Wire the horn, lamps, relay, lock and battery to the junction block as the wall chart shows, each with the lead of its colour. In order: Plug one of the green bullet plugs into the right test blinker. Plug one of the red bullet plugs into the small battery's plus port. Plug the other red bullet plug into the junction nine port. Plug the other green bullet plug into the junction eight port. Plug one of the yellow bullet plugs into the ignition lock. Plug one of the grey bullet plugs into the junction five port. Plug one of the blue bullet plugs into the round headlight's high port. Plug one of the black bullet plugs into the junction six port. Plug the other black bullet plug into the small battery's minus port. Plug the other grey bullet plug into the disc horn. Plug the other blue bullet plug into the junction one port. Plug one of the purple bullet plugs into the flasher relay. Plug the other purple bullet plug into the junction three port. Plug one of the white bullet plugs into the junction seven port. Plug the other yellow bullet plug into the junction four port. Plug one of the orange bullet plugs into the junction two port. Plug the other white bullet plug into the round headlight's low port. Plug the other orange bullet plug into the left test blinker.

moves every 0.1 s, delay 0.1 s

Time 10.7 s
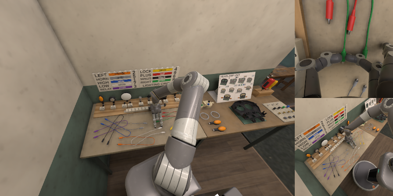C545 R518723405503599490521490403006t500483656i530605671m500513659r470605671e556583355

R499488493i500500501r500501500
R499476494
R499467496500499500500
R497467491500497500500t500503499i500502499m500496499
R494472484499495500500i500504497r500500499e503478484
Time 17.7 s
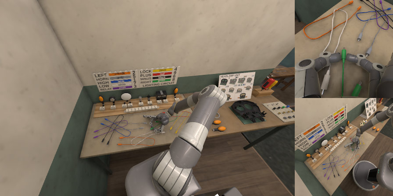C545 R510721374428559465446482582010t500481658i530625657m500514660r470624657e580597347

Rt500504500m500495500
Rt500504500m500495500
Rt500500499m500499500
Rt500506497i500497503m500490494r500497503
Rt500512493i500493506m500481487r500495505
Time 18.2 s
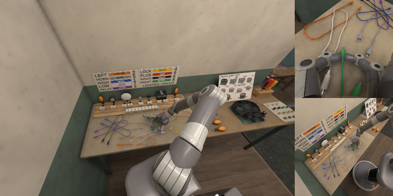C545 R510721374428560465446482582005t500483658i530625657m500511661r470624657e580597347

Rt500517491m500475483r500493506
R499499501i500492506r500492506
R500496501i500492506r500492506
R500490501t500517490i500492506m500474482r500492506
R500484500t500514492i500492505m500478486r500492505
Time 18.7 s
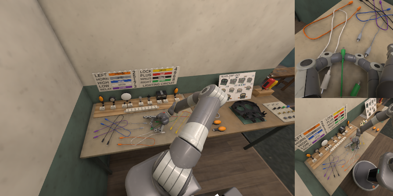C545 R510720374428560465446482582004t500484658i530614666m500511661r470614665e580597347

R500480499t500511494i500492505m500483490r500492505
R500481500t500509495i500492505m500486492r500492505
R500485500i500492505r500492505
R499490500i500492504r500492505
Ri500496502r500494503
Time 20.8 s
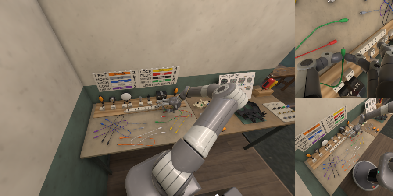C545 R543702414443582503420444521004t500484659i530594676m500511662r470595676e587584334

R534495540524488491500
R534495540523488490500
R534496541523488489500
R533496542523488488500
R533497541522489487500
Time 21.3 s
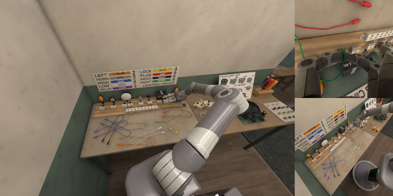C545 R562700437455585527411460477004t500484659i530594676m500511662r470595676e592590333

R533498540521489487500
R530501537519489487500
R526506531517491488500
R517509521512494491500
R508510510507497494500
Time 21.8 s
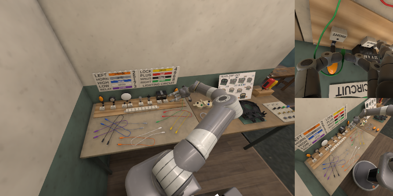C545 R579700457466581548414494450004t500484659i530594676m500511662r470595676e594601335

R502507504504499497500
R500503501r500499500
R500500500501501500500t500514492i500498501m500478486r500497501
Rt500510494i500496502m500483490r500496502
Rt500509495i500498501m500485491r500498501
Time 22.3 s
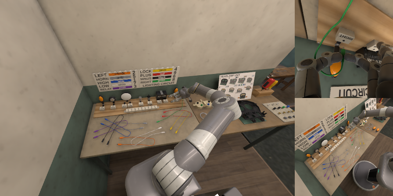C545 R581703459468580552414500448004t500484659i530594677m500511662r470593677e595605335

R499501499r500501500
R500505499i500502499
R500509498501499500500
R500510499
R500509499
R499507500
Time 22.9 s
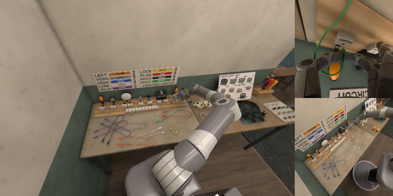C545 R581706459468579552415500448004t500484659i530593677m500511662r470593677e596607334

R500506500
R500504500
hold
R500503500t500511493i500501500m500483489r500501499
Rt500513492m500480487
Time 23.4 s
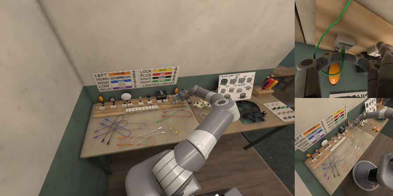C545 R581708459468579552415500448004t500484659i530594677m500511662r470593677e596609335

R500504500t500514491m500478485
R500506500t500516490m500476483
R500507499t500517489m500474481
R500508499t500518488m500472480
R500509499
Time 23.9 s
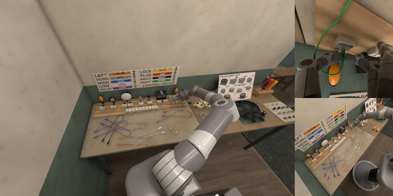C545 R581709459468579553415500448004t500484659i530595677m500511662r470594676e596610335

R500511499
R500511500
R499510500
R499508500
hold
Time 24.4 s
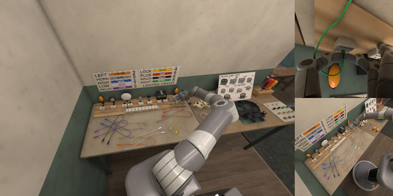C545 R581711459468579553415500448004t500484659i530595677m500511662r470594676e596611335

R499503500
R499500500
R499499500
Rt500517489m500473481
Rt500514492i500498501m500478486r500498501
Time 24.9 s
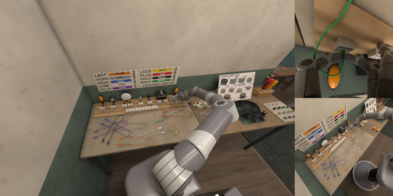C545 R581711459468579552415500448004t500484659i530594677m500510662r470593677e596611335

Rt500513492m500480487
R499499500i500499500m500479486r500499501
Rt500511493i500506497m500484489r500506497
Rt500503496i500517491m500496494r500517491
Rt500497498i500529482m500506498r500527483
Rt500496498m500508498r500524485
Rt500495500m500509500r500517488
Rt500497500i500506494m500505500
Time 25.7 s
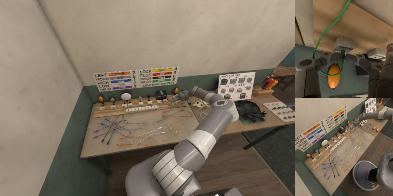C545 R580711459468579552415500448009t500482658i530618663m500514659r470617663e596610335

Rm500502500
R501500500i500503497
R502497497
R504494494
R505489486498502503500
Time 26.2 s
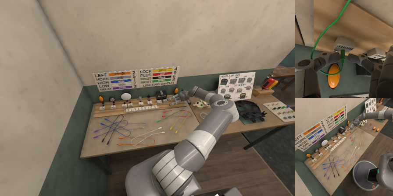C545 R581710458468579552415500448017t500479657i530621660m500519660r470625657e596610335

R505484476495505507500i500504496
R502484465491509512500
R496489455486513517500
R491496452482515520500
R487500453481516521500
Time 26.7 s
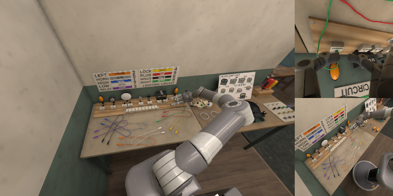C545 R582703443461579547410479462017t500479658i530622660m500519660r470625657e602600324

R484504456479517521500
R484505458476518522500
R482505463475518521500
R481505467474518520500
R479505472471518520500
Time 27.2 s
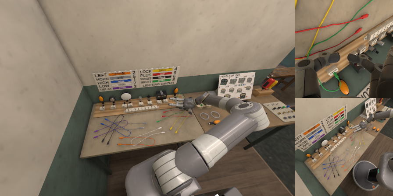C545 R573705419443576531422438510017t500479658i530622660m500519660r470625657e604595317

R478506477470517520500
R477506482469516518500
R476507486468516517500
R474506492468515516500
R473507497467514515500
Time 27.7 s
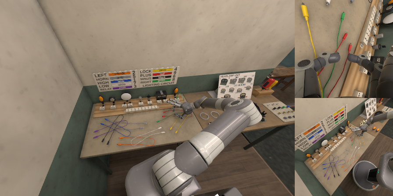C545 R560707406425565513460440569017t500479658i530622660m500519660r470625657e601597324

R474508501470512512500e488522525
R477510503474509509500
R483510502481506507500
R488509501489504504500
R494506500496502502500
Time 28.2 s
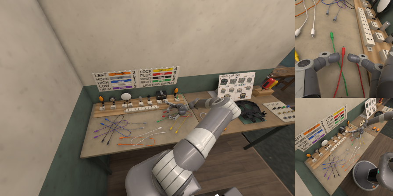C545 R547712406414551499487480597017t500479658i530622660m500519660r470625657e595608336

hold
hold
hold
hold
R494504501
R490510502
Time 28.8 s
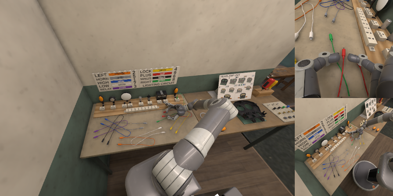C545 R546713406413549499489483598017t500479658i530622660m500519660r470625657e594610337

R488514503
R489515502500501500500
R492513501
R496509500r500499501
R499509499r500499501
